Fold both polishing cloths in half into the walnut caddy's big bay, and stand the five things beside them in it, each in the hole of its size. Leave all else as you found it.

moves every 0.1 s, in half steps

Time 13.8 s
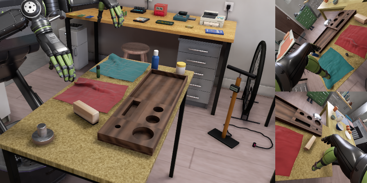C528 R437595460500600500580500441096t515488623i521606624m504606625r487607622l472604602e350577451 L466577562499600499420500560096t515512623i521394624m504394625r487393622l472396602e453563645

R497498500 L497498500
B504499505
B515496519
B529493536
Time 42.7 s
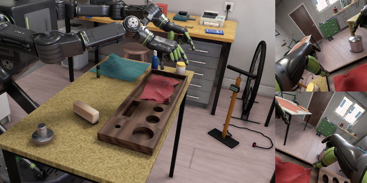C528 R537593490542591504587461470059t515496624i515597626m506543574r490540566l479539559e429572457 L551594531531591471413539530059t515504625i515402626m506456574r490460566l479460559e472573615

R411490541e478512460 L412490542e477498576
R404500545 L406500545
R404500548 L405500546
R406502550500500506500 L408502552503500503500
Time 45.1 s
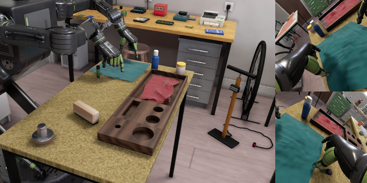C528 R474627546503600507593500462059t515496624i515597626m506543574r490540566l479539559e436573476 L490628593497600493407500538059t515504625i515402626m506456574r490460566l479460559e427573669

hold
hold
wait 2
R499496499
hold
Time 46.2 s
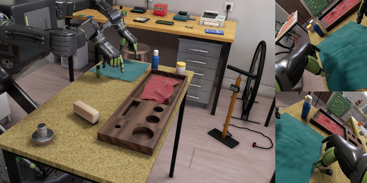C528 R474627545503600507593500462059t515496624i515597626m506543574r490540566l479539559e436574475 L490628592497600493407500538059t515504625i515402626m506456574r490460566l479460559e428572669

R494506500 L499506499
R493516501 L499516499499500499500
R493526504501500499500 L499526499497500500500
R493532504e499536504 L500530500497500500500
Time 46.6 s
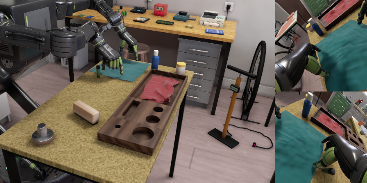C528 R473631546503600507593500462059t515496624i515597626m506543574r490540566l479539559e436576476 L490632592497600492407500538059t515504625i515402626m506456574r490460566l479460559e428572669

R494530503e497542503 L499528499
R497520500e497532503 L497520497
R499508499 L499508499
L497508500t501495501i500503501
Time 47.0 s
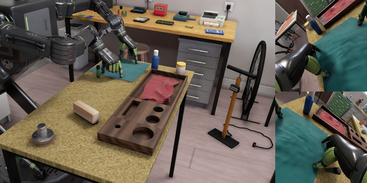C528 R472635546504600508593500462059t515496624i515597626m506543574r490540566l479539559e435582476 L490636592497600492407501538060t514504624i515402626m506456574r490460566l479460559e428573669

Lt501490502i501509502m500500497r500500498l500500498
Lt501484502i501515502r500500497
Rt500501500 Lt501477501i501521501m500500497r500500497l501500497
R500506497t500511501i500491501m500500499r500500499l500500499 Lt502462499i502534499m500500497r500500497
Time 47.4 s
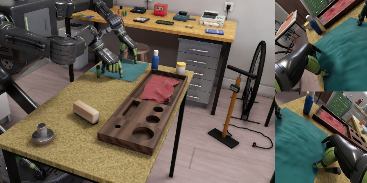C528 R472635547503600508593500462059t515496624i515597626m506543574r490540566l479539559e435582476 L490635592497600492407501538053t514501625i515410627m506456571r490460563l479460557e428573669

Rt501522502i501479502m500500497r500500497l501500497 L501508499t503455495i503540495m500500497r500500497l501500498
R503508497t502538499i502464499 Lt503459493i503534493m500500497r500500497l500500498
R504508496t502545494i503458494m500500497r500500497l501501497 L506512497t504462488i503525488m500500498
R506512494500500500500t503542491i503463491m500500497r500500497 Lt502488495i500501497m500500501r500499500l501500500
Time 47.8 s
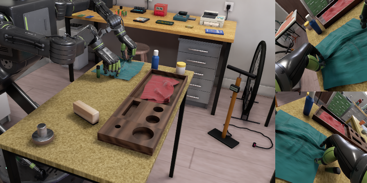C528 R472634547503600508593500463022t515517626i517565625m506543571r490540563l479539556e435582476 L490636592497600492407500538000t516464622i518449621m506456567r490460560l479460554e428573669

Rt503538487i503474487l500500498 L509506497t500503500i499490502m500500502r500499504l500500503
R507508493t501512495i500496497m500499500r499500500l501500500 Lt499524503i498470505m500499504r500500504
R503506494t500497500i499509502m500500502r500500502l500500502 L506504497t499516503i498481504m500499504r500501503
Rt499473503i498531505m500499504r500500504l500500502 Lt498529502i498476502m500500502r500500502l500500502
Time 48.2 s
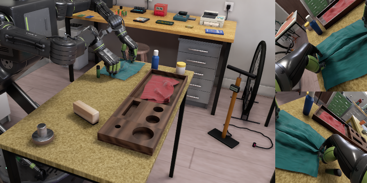C528 R473635546504600508593500462000t516536621i517555621m506543570r490540562l479540556e435582476 L492636592498600491407501538014t516472623i516430624m507456571r490460564l479460557e429574668

R501504496t499482504i498521505m500500502r500501503l500500502 L500506500t499519502i499489501m500501503r500500502
R500504497t498468503i498529502m500500502r500500502l500500502 Lt499530500i499479500l500500502
R500506497t498481502i499516501m500501502r500500502 Lt499522500i500490500
R500508497t498473499i499521499l500500502 L496510501t499525498i500497500
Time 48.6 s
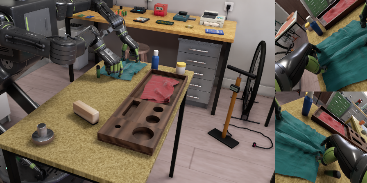C528 R475635545504600508592499462029t517520624i515585625m506543573r490540565l479540558e435582475 L493635591498600491407501538038t515487624i515410625m507457574r490460566l478460559e430574668

Ri500504500 Lt499512499i500504500
Rt497477498i500496500l500499501 L493510501t499504500i500505500
R493508501t498490500 L493508501t500501501i500505500
Rt499498501i500494500 L496508501t500499501i500505500
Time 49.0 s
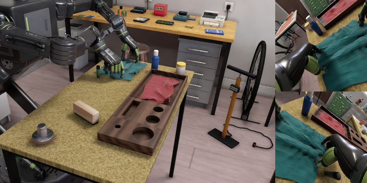C528 R475635545504600508592499462047t515505623i515589625m506543574r490540566l478539560e435582475 L493635591497600492407501538037t515488624i515415625m506457574r490460566l478460559e430574668

R494508500t500509501i501493500 Lt500496500i500507500
R499508499t500509501i501494501 Lt501478497i502523497m500500497r500499498l501500498
Rt500509500i500494500 L500508500t503461489i505538489r500500497
R501508496t500509500 L504508499t504454484i505540484m500500497l501500497
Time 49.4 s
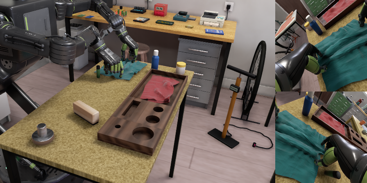C528 R475635546504600508593500462041t515508624i515585625m506543574r490540566l478539560e435582475 L492636592497600492407500538010t516473623i518440622m507456572r490460564l479460558e430574668

R504508496t500499500i500489500 Lt503468488i503521491m500500497r500500497
Rt501516499i502484499m500500499r500500499l501501499 L503502497t501487496i500508498m500500497r500500497l500500498
R503508494t503535494i504468494m500500497r500500497l501500497 L504502499t500491498i500504500l500500498
Rt504549486i506457485l501500497 L504504499t500497500i500499502m499500500r499500500l501500500
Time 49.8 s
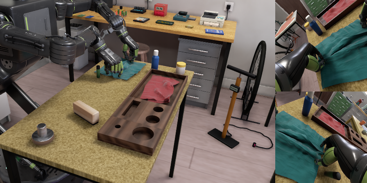C528 R475635546503600508593500463026t515514624i516567624m506544573r490540565l479539559e435582475 L493636591497600492407501538000t516462621i517446621m507456569r491460561l479460555e431574668

R506508494t504548483i505466484m500500497r500500497l501500497 L504504499t499506502i498491503m500500502r499500503l500500502
R506504497t502526489i503481491m500500497r500500497l501500497 L504506499t499513504i498486504r500500504
R504502496t502521492i503486494m500500497r500500497 L503504500m500500502r500499503
R504502496t502519493i502487495m500500497r500500497l500500498 L500504500t499512503i498490503m500500502r500500502l500500502
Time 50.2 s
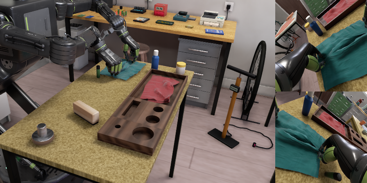C528 R476635545504600508593500462000t516536621i517552620m507544569r490540561l480539555e435582475 L494636591498600491407501538005t516466623i516437624m507456571r490460564l479460557e431574667

R506504494t501516495i502490497m500500497r500501497l500500498 L500506500t499510503i498494502m500500502r500500502
Rt501512497i501493499m500500497l500501498 L500506500t499510503m500500502
R504504493t501509498i501495499m500500497r500501498l500501498 L501508499t499505502i499496501m500500502l500501501
Rt500506499i500497500m500500497r499501498 Lt500495499i501506499m500500501r500500499
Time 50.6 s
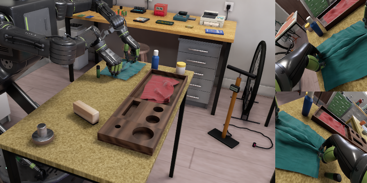C528 R476635545504600508593500462000t516536622i517554623m507544565r490541558l479540552e435582475 L494635590498600491407502538009t515469624i515434625m507457573r490460566l478461559e432574667

R504506493t500505500i500498500 L500510500t501487496i502514496m500500497r500500497l501500498
R506506494t500503500i500500501m500500501r500500501l500500501 Lt502479492i504522492
R506506494t499499501i499505502m499500511r500499509l500499508 L504508499t503472489i504523490m500500497r500500497l501499497
Rt500506499i500498499m499500509r500499507l500499506 Lt503469485i504522488m500500497r500500497l501500497
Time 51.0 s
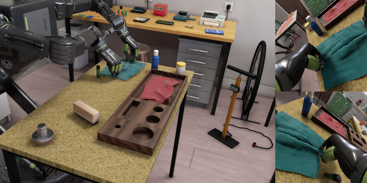C528 R476635545504600508593499462000t516534623i517556624m506543567r490541560l479540554e435582475 L494636591497600492407501538000t516464623i518448622m507457570r490460563l479461557e432574667

R506508494t500511497i501493497m500501502r500500501l500500501 L506506497t503468485i503522488m500500497r500500497l500500498
Rt500509498i501494498m500500497l501501497 L506506497t503471486i502520489m500500497r500500497l500500498
Rt500507498i500497499r500500497 Lt503475489i502517491m500500497r500500497l500500498
Ri500499500m500500497r500500497l501501498 Lt503480492i502513494m500500497l500499498
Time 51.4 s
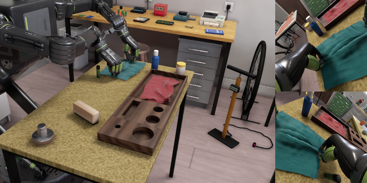C528 R476635545504600508593500462000t516535624i517554623m506544569r490541561l479540555e435582475 L494636590497600492407501538000t515462623i518448622m507456566r490460559l479460554e432574667

Rt500505499m500500497l500501498 Lt502485495i501509497m500500497r500499498l500499498
R504508493t500504499i500501500m500500497r500501498 Lt501489497i499505499m500499498
Rt500508498i500497499m500500498 Lt501487496i498506498l500499499
R504506493t500514496i501491497r500501499 L503506500t502485495i500508497m500499499r499499499l500499499
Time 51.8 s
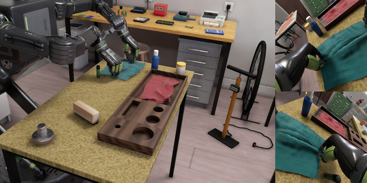C528 R477635545504600508593500462000t516534624i517554624m506544566r490541558l479541553e435582475 L495636590497600492407501538000t515463623i517448623m507456563r491459557l478459552e432574667

R504502496t501516495i502489496m500501498r500501499l500500499 L503502500t502484495
R504496496t501516495r500501498l500501498 L503496500r500499499
R504490496t501516495i502490496m500501498 L503490500r500498499
R500480497i502489496 L501482499i501509497
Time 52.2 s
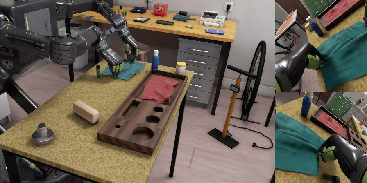C528 R478634544503600508593500462000t516537624i517553624m506545564r490542557l478542551e435581475 L495635590497600492407500538000t514462624i517447623m507455563r490458556l478458551e432574667

R496476499r499501499 L497476497i501510496
R496478499t501515495i502488495 L496476499500500500500t503485494i502510496
R499484499i502487495 L497482500t503484494
R499490499
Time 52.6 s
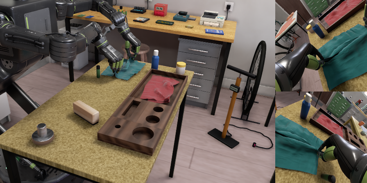C528 R477630544504600508593499462000t516537624i518554624m506545563r490543556l478542551e435579475 L495631590497600492407500538000t514462624i517447623m507455563r490457556l478458551e432574667

Rt500516494
hold
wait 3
R497500500
hold
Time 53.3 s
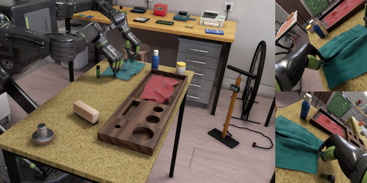C528 R477630544504600508593500462000t516537624i518554624m506545563r490543556l478542551e435579475 L495631590497600492407500538000t515462624i517447623m507455563r490457556l478458551e432574667

hold
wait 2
R497488497 L499486496500500497500
R499474496499500496500 L500472494499500496500
R503452492496500490500 L501452493497500491500
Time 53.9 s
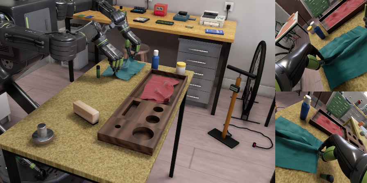C528 R477628544505600507593498462000t516537624i518554624m506545563r490543556l478542551e435577474 L496628590498600491407502538000t515462624i517447623m507455563r490457556l478458551e431573667

R506434489494500486500e501468499 L503434489496500484500
R507420482493498482500e497462489 L506420480494500480500
R510414473494498480500 L509414472493500482500
R514430452496500484500i501486494 L513430451494500486500
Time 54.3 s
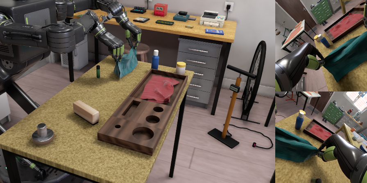C528 R480611540518598503592484463000t516537624i518554625m506545563r490543556l478542551e435568472 L498612586511599487408515537000t515462624i517447623m507455563r490457556l478458551e431572667

R519458431496498493500 L516456431497498491500
R523482410500496500500 L522480411499496499500e585498444
R525498397501496504500 L523498398500496503500
R526504393501498504500 L522504394501496504500
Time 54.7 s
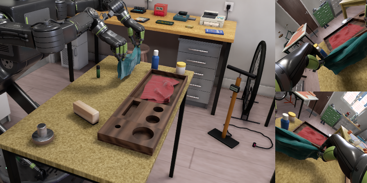C528 R485606522519598502592483465000t516537624i516554624m506545563r490543556l478542551e428565455 L503607567514598486408518535000t515462624i517447623m507455563r490457556l478458551e449572655

R527506397501496504500 L523506395501496504500
R536510405501496504500 L534508404501496504500
R549516418 L549516418
R565526438 L564524440e537510432
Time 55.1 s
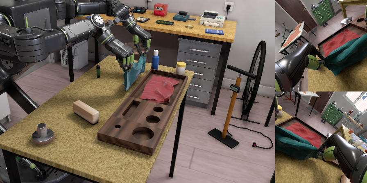C528 R494609501516599504593486467000t516537624i516554624m506545563r490543556l478542551e420567443 L511610546510599487407514533000t515462624i517447623m507455563r490457556l478458551e464575635

R575530457500500500500e513528510 L575530459500500500500e527506445
R577532469 L577532472
R571532475 L572532476
R565530478499500499500 L565530478
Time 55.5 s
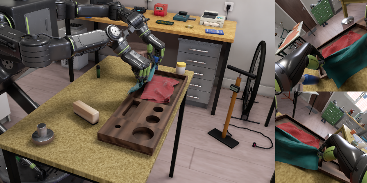C528 R509615493515599504594487467000t516537624i516554624m506545563r490543556l478542551e423573446 L526616539509599488406513533000t515462624i517447623m507455563r490457556l478458551e470577623

R561532479 L561532479
R554532483 L555532482
R547532485 L550534485
R541532487 L543532486
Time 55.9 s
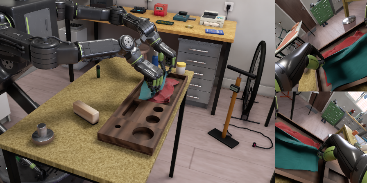C528 R524624488515599503594487468000t516537624i516554624m506545563r490543556l478542551e427576454 L540625534510599488407513533000t515462624i517447623m507455563r490457556l478458551e472581614

R534532489 L534530489
R523524492 L524524493
R513516493 L514516494
R504508499 L506506497
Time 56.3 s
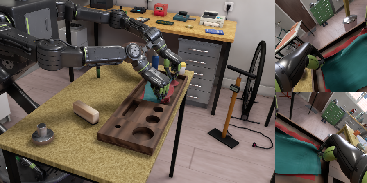C528 R530630486516599503594486468000t516537624i516554624m506545563r490543556l478542551e430580459 L547631532510599488407514533000t515462624i517447623m507455563r490457556l478458551e473583608

hold
hold
hold
hold
R499496499500500497500t501514495i502488495 L497496500499500499500t502486495i501509496
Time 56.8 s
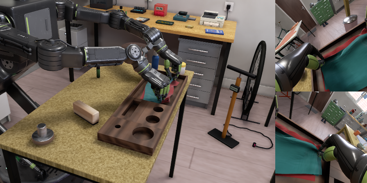C528 R530630486516599503594486468000t516537624i516554624m506545563r490543556l478542551e430580459 L547631532510599487407514533000t515462624i517447623m507455563r490457556l478458551e473584608

R499494499499500496500t500502499i500500499m500500502r500499502l500499501 L499494499499500496500t501499499i499497500m500501504r500502502l501501502
R499492499497500494500t500485501i499517501m500500505r500498506l500499504 L499492499497500494500t501516501i498482502r500502506l501502506
R500488500497500491500t500477501i499524501m500499506r500498509l501498508 L500490500497500491500t501524501i498475502m500501509r500502509l500502505e500496506
R501484499497500489500t499479501i499522501m500499508l501498506 L501486499497500489500t500522501i499479501m500500505
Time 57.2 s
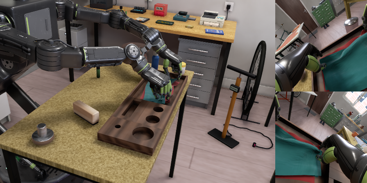C528 R531629486521598501593480468023t516521625i515573626m506544569r490541564l478540557e429580458 L548630532516598486408520533022t515479625i515426625m507457570r490460563l478461556e473584609

R503484497496500487500i499511500m500499506r500499504 L504482499496500487500t500511500m499500506r500500504l500500502
R507484496496500487500i500503500l500500501 L507484496496500487500i500497500
R511484494496500487500m500500502l500500501 L511484494496500487500t500501500l501500502
R520488492496500487500 L520488492494500486500m500500501
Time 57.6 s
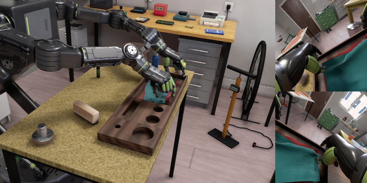C528 R534626485531595498590470469033t515514625i515579626m506544574r490540566l478539559e429580457 L550627531525595482410529532032t515486624i515421625m506457574r490460566l479461558e472584611

R526494489496500487500 L527492490494500486500l500500502
R528500489497500489500 L528498489496500490500l500500501
R528502489496500490500 L528502489497498491500
R524504490496500493500 L524504490499498493500
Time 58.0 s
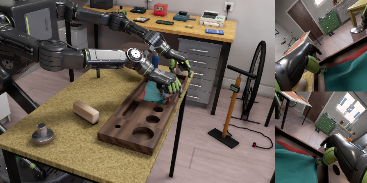C528 R541626482538592495588463470033t515514625i515579626m506544574r490540566l478539559e430581461 L557627528532593480412537530032t515486625i515421625m506457574r490460566l479461559e473586607

R518502493499500496500 L518502490499500493500
R507492496500500497500 L507492496
R494480500 L496480501
R483462503 L486460506500500500500
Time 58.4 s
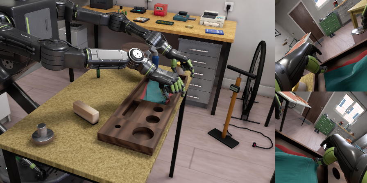C528 R542624482539592495587461470033t515514625i515579626m506544574r490540566l478539559e431581462 L559625528534592479413539530032t515486625i515421625m506457574r490460566l479461559e473586605

R476450507500498503500 L476448507503502503500e501470521
R472452508500496508500 L469452508506504509500e501462521
R465464513501494516500 L465462510508504511500
R459476513501492521500 L459476513513508518500
